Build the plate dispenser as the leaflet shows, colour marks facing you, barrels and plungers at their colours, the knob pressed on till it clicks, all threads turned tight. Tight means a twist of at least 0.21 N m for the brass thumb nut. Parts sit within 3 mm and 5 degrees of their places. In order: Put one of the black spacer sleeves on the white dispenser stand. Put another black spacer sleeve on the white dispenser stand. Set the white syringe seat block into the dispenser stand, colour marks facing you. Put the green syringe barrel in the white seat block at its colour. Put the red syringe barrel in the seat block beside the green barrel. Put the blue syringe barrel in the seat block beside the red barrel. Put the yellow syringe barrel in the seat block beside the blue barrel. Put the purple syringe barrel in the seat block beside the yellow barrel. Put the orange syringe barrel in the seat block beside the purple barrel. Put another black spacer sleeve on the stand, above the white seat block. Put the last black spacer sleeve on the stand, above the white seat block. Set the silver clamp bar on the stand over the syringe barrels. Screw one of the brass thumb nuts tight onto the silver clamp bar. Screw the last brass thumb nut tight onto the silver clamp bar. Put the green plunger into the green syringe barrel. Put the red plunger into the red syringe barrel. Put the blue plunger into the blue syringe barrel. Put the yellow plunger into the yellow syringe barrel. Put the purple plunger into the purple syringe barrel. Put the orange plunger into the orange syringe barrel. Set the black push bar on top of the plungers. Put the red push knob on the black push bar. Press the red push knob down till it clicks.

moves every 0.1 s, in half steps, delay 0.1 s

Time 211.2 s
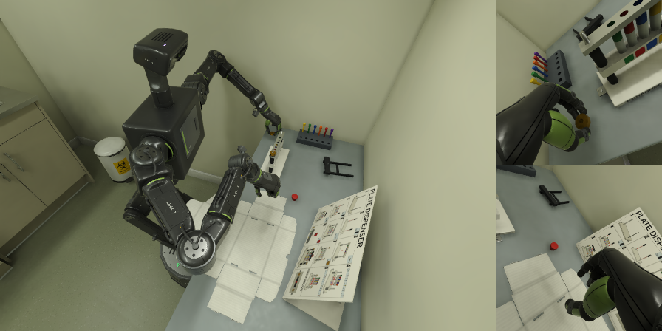C546 R522680387499600500598501519027t515517624i515576625m506543574r490540566l479539559e471639309 L539704518501600500403501522019t515472624i524437625m506438625r490460562l479460556e457618559

L489412447500472500500l500500498
L507420442500474500500t502484496r500499497l500500498
L527428438500474500500
L538434437499474501500r500499498l500499498e579654472
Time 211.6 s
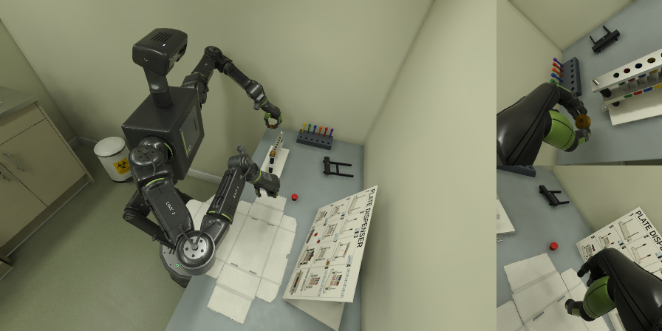C546 R521680387499600500598501519027t515517624i515576625m506543574r490540566l479539559e471639310 L539685506501600500400501502019t515472624i524437625m506438625r490460559l479460553e460628559

L541452443499478501500
L537472450501482501500
L521498465501486501500r500499499l500499499
L508514483500490500500
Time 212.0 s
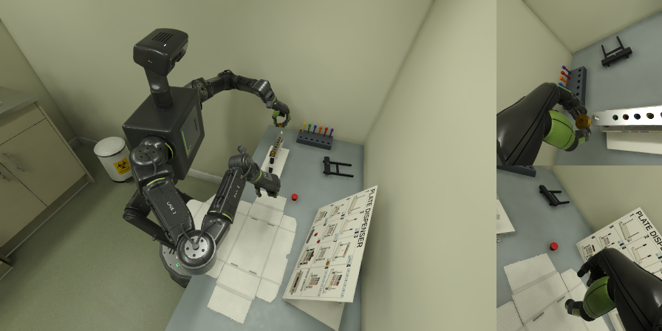C546 R522680387499600500598501519027t515517624i515576625m506543574r490540566l479539559e472639310 L548677493500600499401500485019t515472624i524437625m506438625r490459557l478459552e477650549

L500514494
Lr500499499
L499500499501500499500
hold
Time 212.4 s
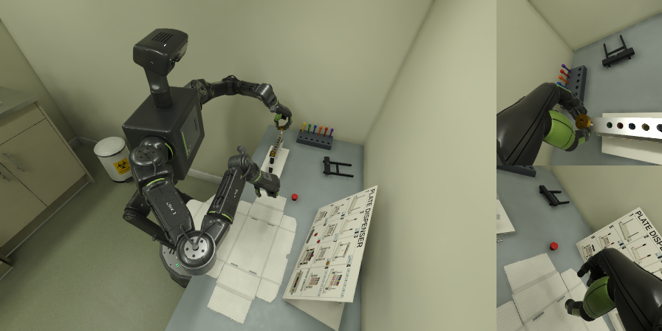C546 R521680387500600500598500519027t515517624i515576625m506543574r490540566l479539559e471639310 L548679493501600499402501483019t515472624i524437625m506438625r490458556l478458551e478652548

hold
L500500500499500501500
L501502501497500503500
L500504503
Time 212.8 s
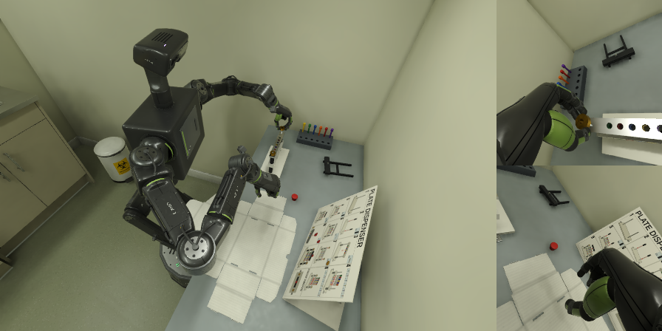C546 R522680387499600500598501519027t515517624i515576625m506543574r490540566l479539559e471639310 L548680493500600499402500483019t515472624i524437625m506438625r490458556l478458551e478652548

L497506500
L499508499
L499508499
hold
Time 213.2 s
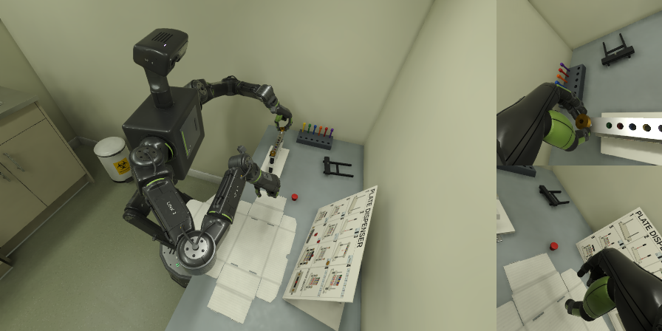C546 R522680387499600500598501519027t515517624i515576625m506543574r490540566l479539559e471639310 L549682493500600498402499483019t515472624i524437625m506438625r490458556l478458551e478652548

L496500499
hold
hold
L499502499
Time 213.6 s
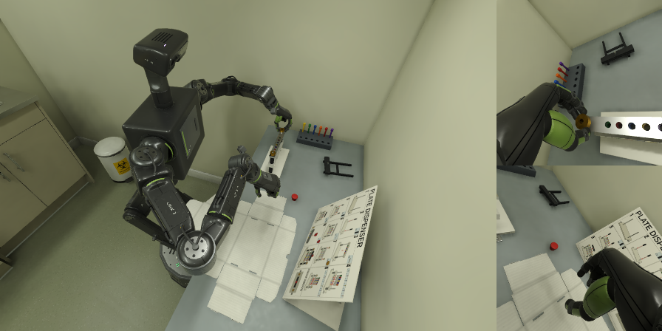C546 R522680387499600500598501519027t515517624i515576625m506543574r490540566l479539559e471639310 L548682493500600498402499483019t515472624i524437625m506438625r490458556l478458551e477652548

L499508499
L499510499
L499508499
hold
